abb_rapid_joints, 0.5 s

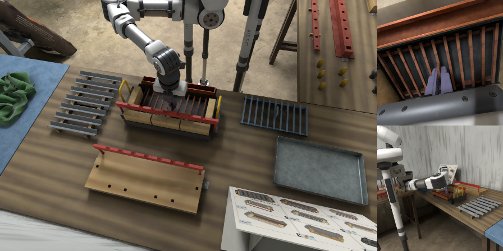R joints 65 97 -82 129 -79 92 -126, 608 -1 60, 0 0 -100, -19 98 -1, 6. Torso joints 513. Base. Camera 1013 267 770, -42 -22 -88, -41 91 -3
MoveAbsJ [65.4,97.4,-81.5,129.0,-79.3,92.0,-126.5], vmax, fine, tool0;
g_MoveTo 5.9;
Set_torso [513.4];
Set_base [0.0,0.0,0.0];

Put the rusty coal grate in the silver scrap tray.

MoveAbsJ [65.4,99.5,-77.2,127.7,-75.0,94.2,-127.0], vmax, fine, tool0;
g_MoveTo 0.0;
Set_base [0.0,0.1,0.0];
